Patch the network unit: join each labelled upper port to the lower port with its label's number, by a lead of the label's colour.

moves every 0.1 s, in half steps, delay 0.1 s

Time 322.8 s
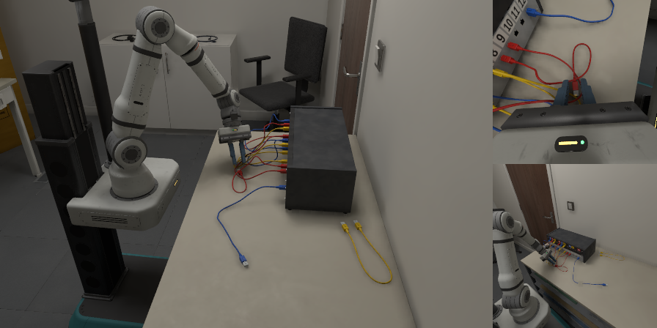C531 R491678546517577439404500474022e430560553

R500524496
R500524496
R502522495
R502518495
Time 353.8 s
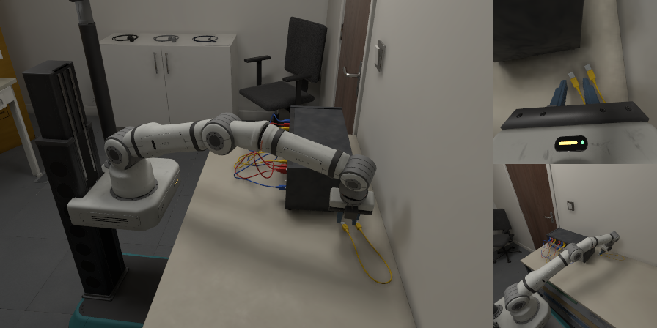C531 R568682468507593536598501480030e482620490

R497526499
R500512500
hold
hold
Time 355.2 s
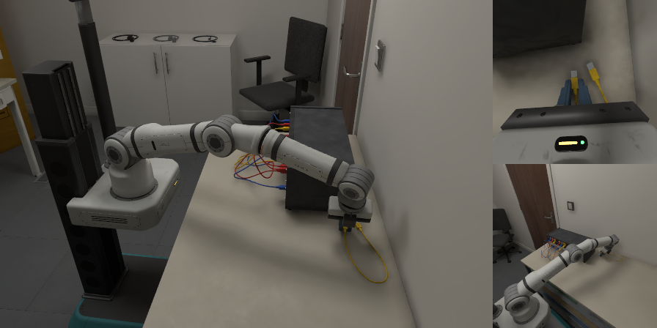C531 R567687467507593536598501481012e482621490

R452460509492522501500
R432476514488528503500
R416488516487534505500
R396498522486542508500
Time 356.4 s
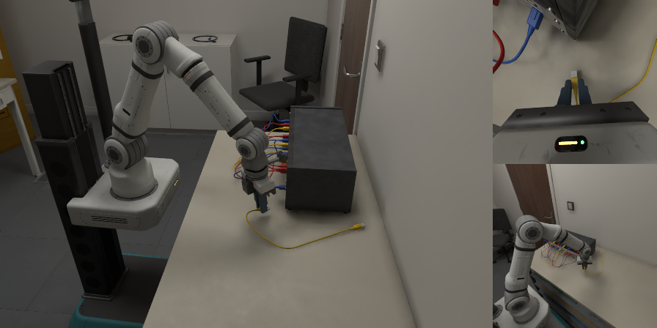C531 R505681485512599505546499411012e438563514

R408476580502544499500
R432476592504544494500
R464482595505544487500
R513498588504540479500
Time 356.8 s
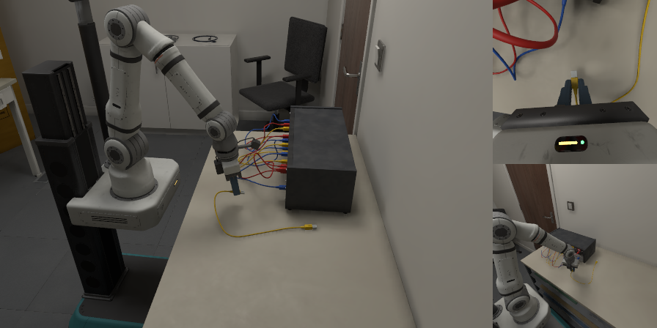C531 R488676503516599501515499401012e418555526

R561512572502534473500
R599516549501528476500
R616510529500520480500
R609502511501510487500
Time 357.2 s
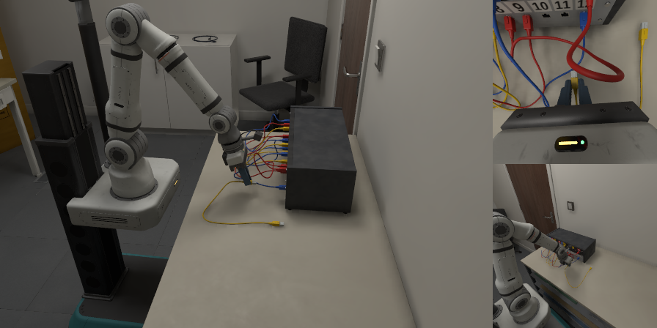C531 R502678516533594496491499400012e417554531

R589496499
R569494495
R552498495
R528500495
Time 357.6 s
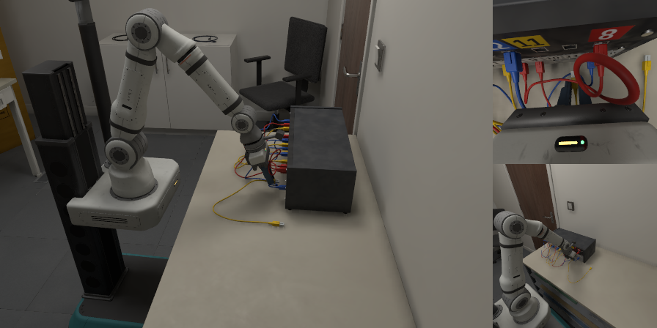C531 R519677516537593495488500401012e430558530

hold
R503500497
hold
hold
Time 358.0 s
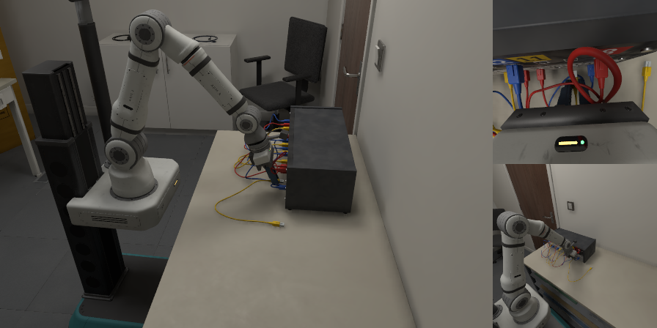C531 R521677516537593495488500401012e432559530

hold
R499492498
R499482498
R497476499
R498478501
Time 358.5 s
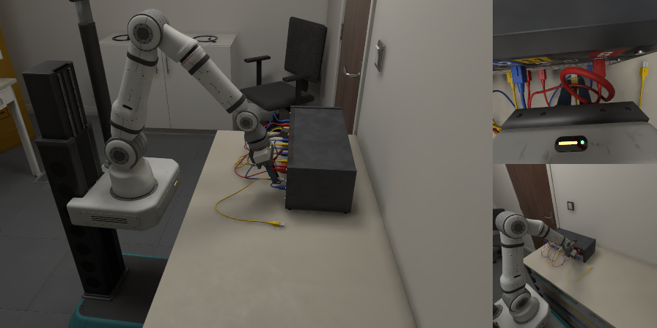C531 R521675516537593495488500401012e431558530

hold
hold
R502508499
R502516499
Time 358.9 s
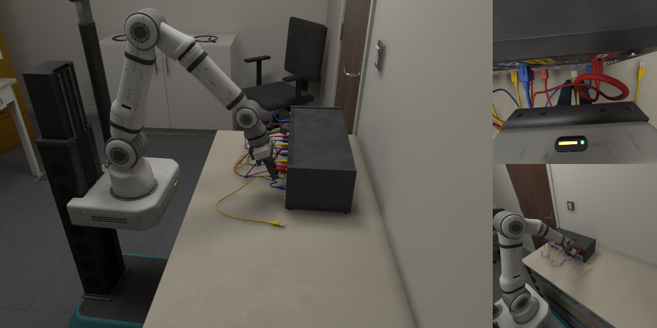C531 R521673516537593495488500401012e429558530

R502520499501500502500
R504518500
R503512501501500502500
R500508500
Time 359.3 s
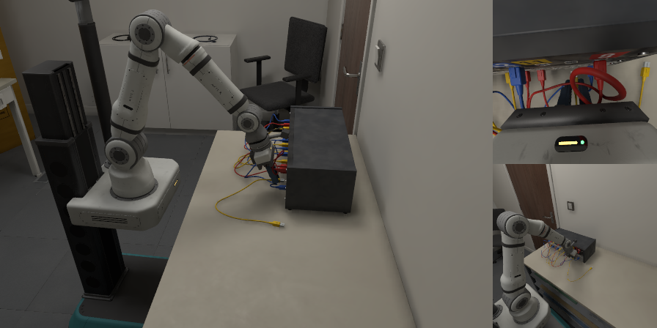C531 R521677516536593495488500401012e432559530

hold
hold
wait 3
R506500500
R516500497
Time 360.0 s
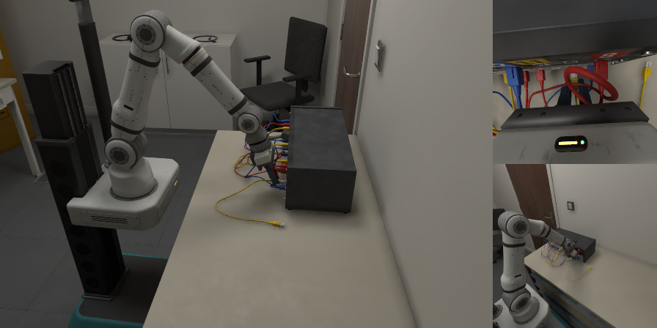C531 R521677516536593495488500401012e433559529

R523502497
R523502497
R523500497
R519500499
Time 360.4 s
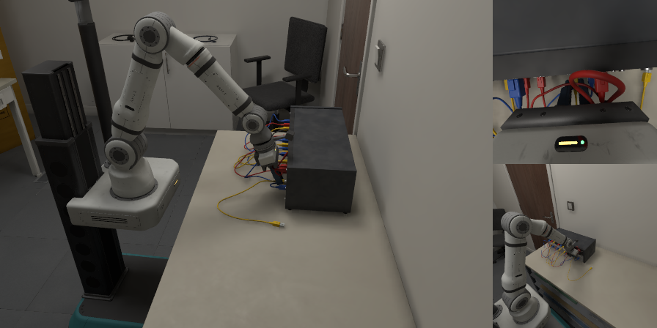C531 R525677515536593495488500401012e436560529

R517500499498500501500
R519502499
R519502499
hold
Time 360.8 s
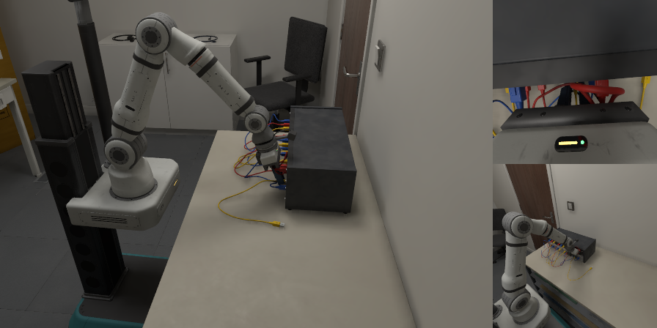C531 R526677515535594495487499401012e437561529

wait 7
R519500499
hold
hold
hold
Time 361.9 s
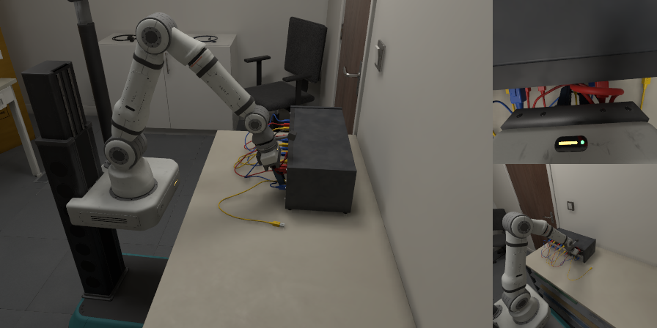C531 R526677515535593495487499401012e437561529

hold
hold
hold
R519500499
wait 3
R500502500
R498502501501498502512
hold
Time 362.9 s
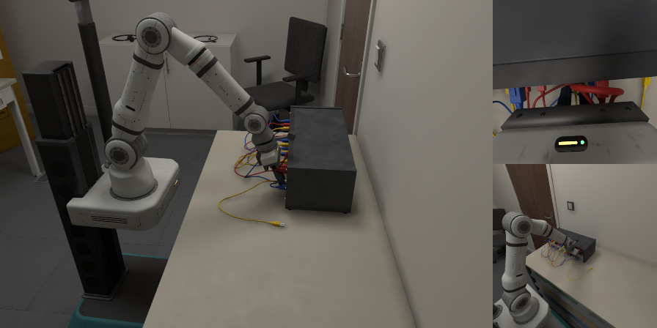C531 R526677515536593495488499401012e437560529

hold
R500500500499500503500
R498496501
R490476502
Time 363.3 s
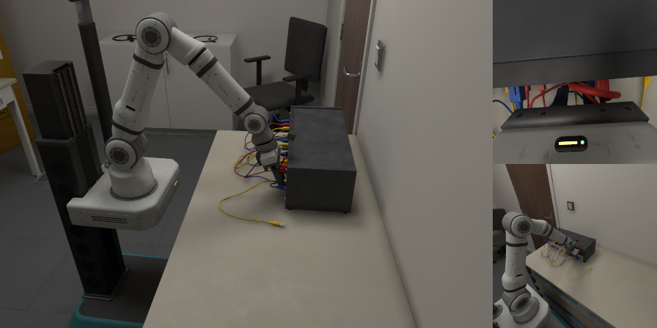C531 R526677515536593495488499401024e437560529

R476454504501500502506
R444446511502504504500
R413450515501508508500
R393458508500510511500
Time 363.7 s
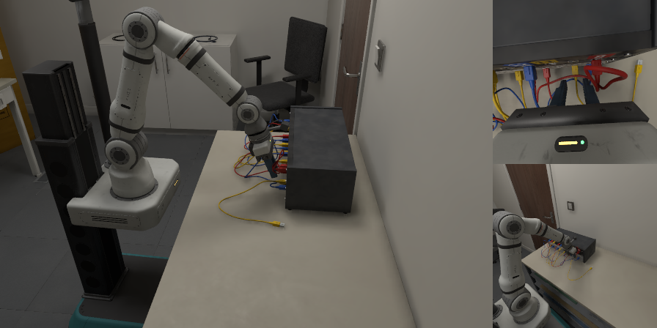C531 R518669517534594495486500401030e427557531

R390468492503510512500
R409478458502510510500
R439486428501510508500
R484500405500510504500
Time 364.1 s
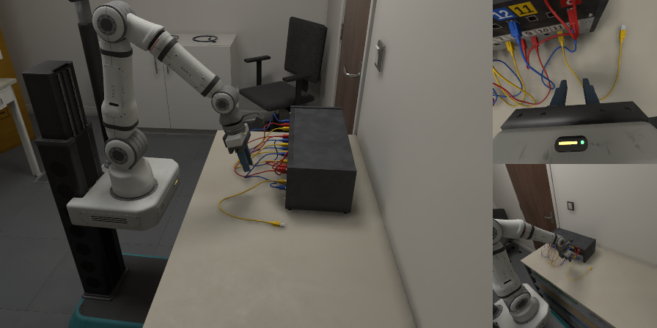C531 R497662512527596493479499402030e408553533

R524512392499508498500
R555526390498508494500
R573530395496506491500
R578534406495506489500
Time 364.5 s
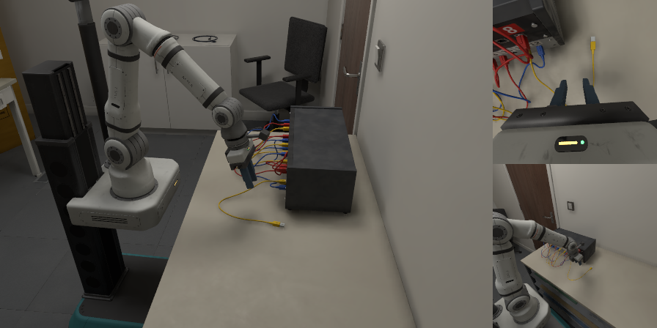C531 R503665490528596492473500404030e415554528

R573536417495506489500
R552536439496504491500
R532534463497502493500
R515520483
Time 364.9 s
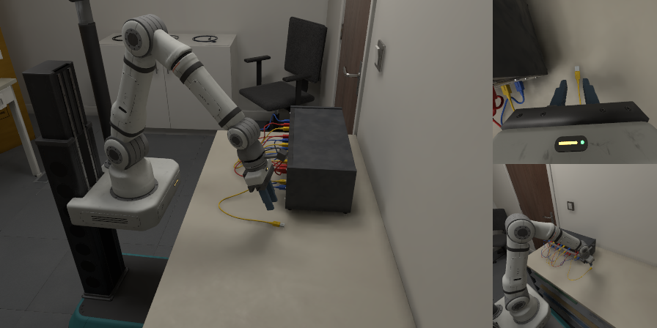C531 R516673475534593489470500405030e431560518

hold
hold
R500500500
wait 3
R500522500500498500500
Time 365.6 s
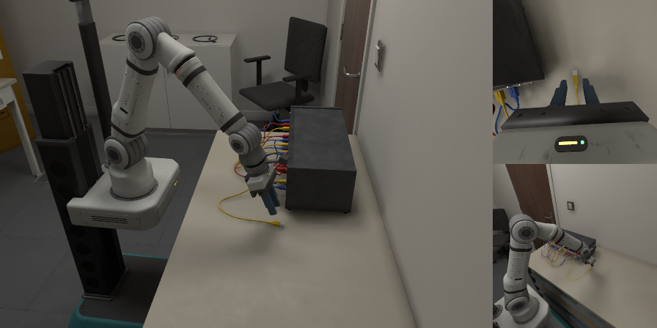C531 R517674474535593488470499405030e433561516

R500546500
R499554498
R500544500
R500534500
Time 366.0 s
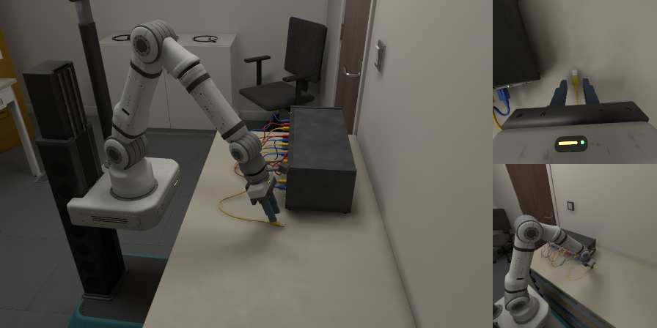C531 R517682474535593488471499404030e437563513

R500526500
hold
R500502500
R500502500
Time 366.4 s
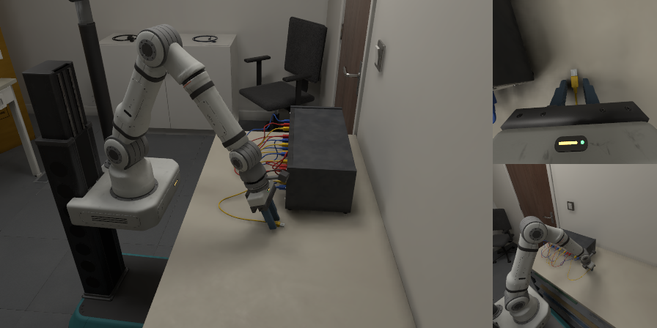C531 R517687474536593488471499404030e441565512

R500502500500498500470
hold
hold
hold
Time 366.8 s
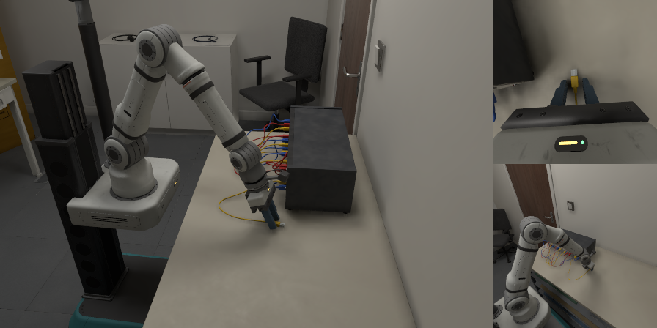C531 R517687474536593489471499404025e441565512

hold
hold
hold
hold
R492476506501500502500
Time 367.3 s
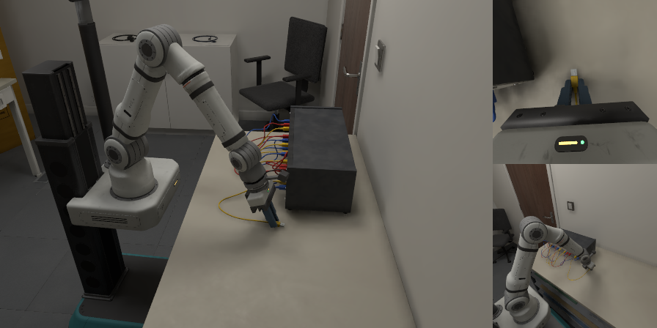C531 R517687474536593489471499404012e441565512

R478450514502500504500
R449434534502498506500
R425436553502496510500
R410444570503494512500
